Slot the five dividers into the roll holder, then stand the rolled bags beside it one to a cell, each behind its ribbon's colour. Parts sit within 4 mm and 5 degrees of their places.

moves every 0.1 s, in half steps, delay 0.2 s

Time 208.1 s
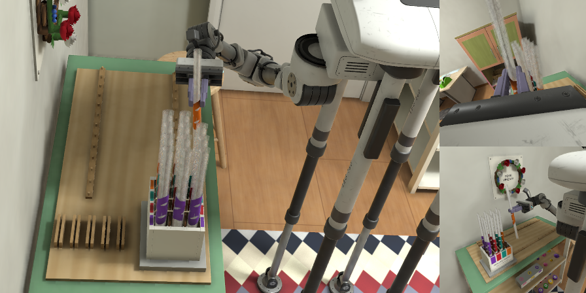C544 R522754540499508400400507501015e567809651

R502502459
R501502480497500501500
hold
hold
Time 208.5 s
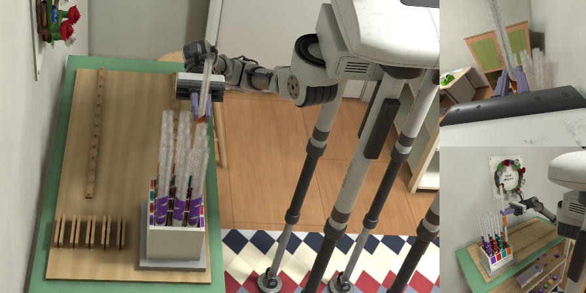C544 R524753528506500400400500494015e557811645

hold
hold
R500508500
R500520500
R500544500
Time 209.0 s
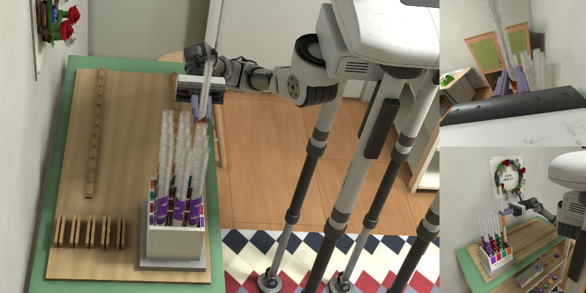C544 R524753527506499400400500494015e557811645

R499566502
R500586500
R500596500
R500598500
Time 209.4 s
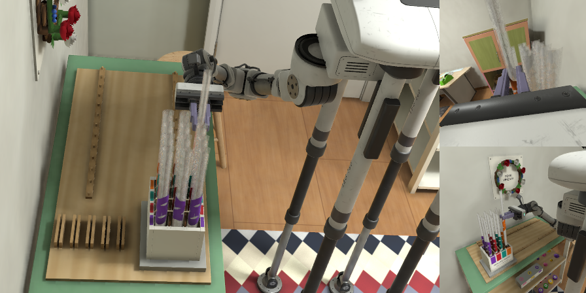C544 R524759527506499400400500494015e563818642

R499592502
R500576500
R500558500
R500536500
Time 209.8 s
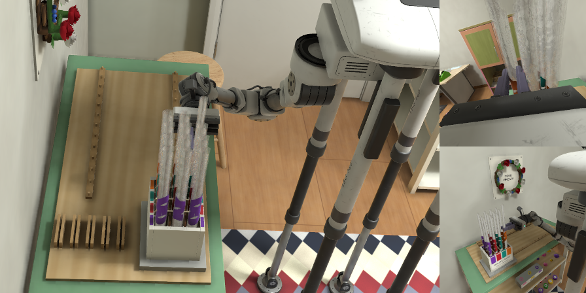C544 R524779527505498400400500495015e578830635

R500518500502500501511
hold
R500502500
hold
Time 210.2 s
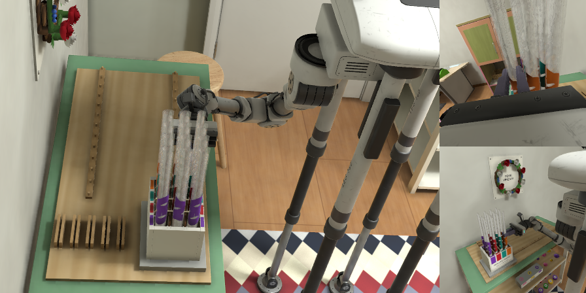C544 R524788527505499400400500495015e584832634

hold
hold
hold
R499500511
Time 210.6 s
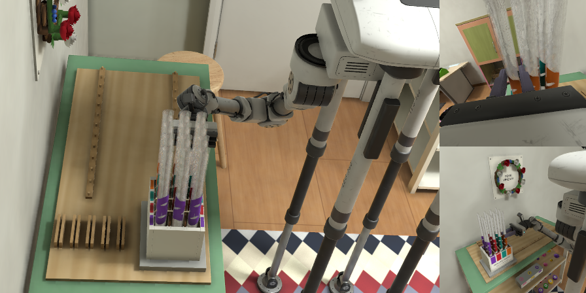C544 R524788527505499400400499495026e584832634

R499500524
R497500547
R494500566
R486498582500504500500
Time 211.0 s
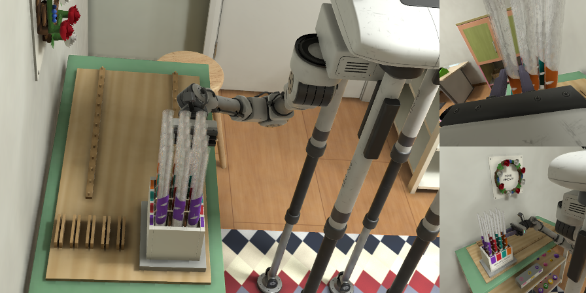C544 R524788529505499400400499495026e585832634

R474496585500508500500
R454494580500518500500
R435494573500526500500
R424492563500532500500
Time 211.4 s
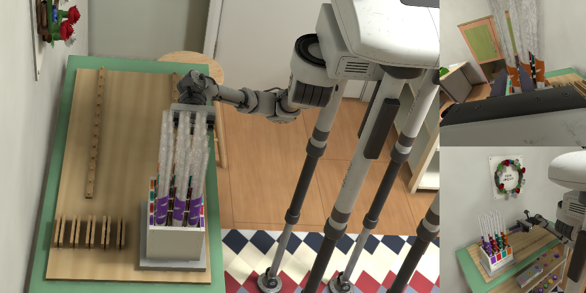C544 R521788544503499400400499497026e592830637

R425490552500534500500
R442492536500526500500
R462496524500518500500
R481498511
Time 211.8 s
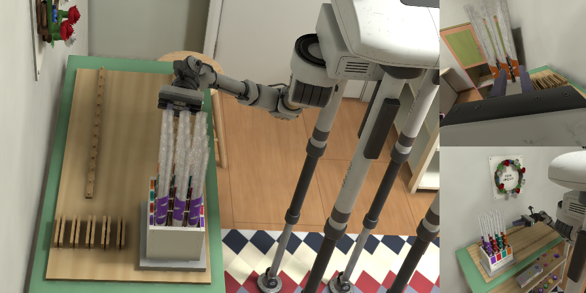C544 R509786556486500401401499514026e594828640

hold
R500500500
hold
hold
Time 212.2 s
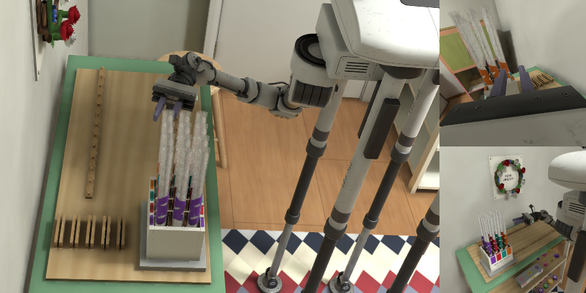C544 R502785560475500403403499525026e594828640

hold
hold
hold
hold
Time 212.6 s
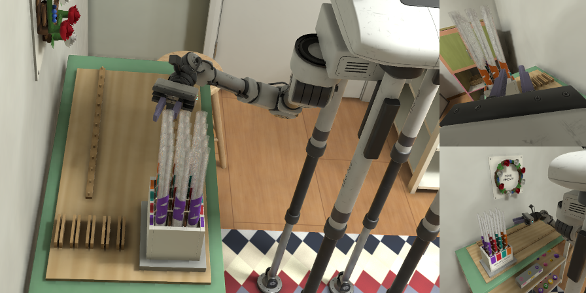C544 R502785560475500403403499525026e594828640

hold
hold
hold
hold
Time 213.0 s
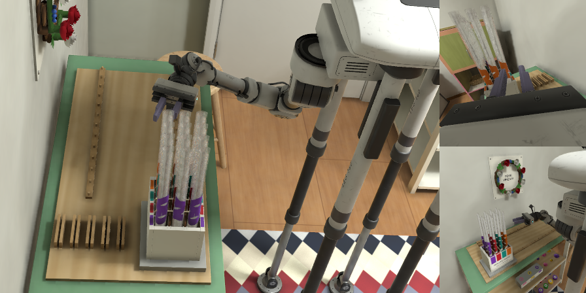C544 R502785560475500403403499525026e594828640

done
